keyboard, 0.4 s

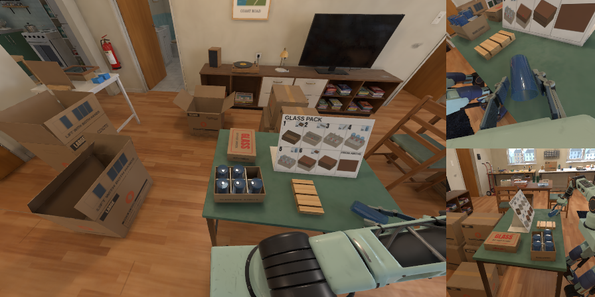R 617 635 228, -61 55 58, 69 0 72, 62. Base. Camera 666, 0 72 70, 100 0 0

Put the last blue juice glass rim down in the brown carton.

> a5 r1 w5 k11 l12
